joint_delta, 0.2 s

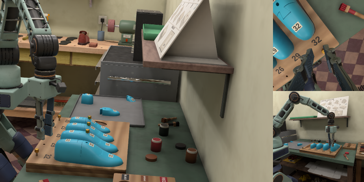R joints 59 34 2 89 -1 57 -33, 323 -457 124, 1 0 -100, -41 -91 -1, 27. Torso joints 291. Base. Camera 593 -1533 573, 2 97 -26, 100 0 8

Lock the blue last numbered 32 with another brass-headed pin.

R531501530524476476358500 B500500500
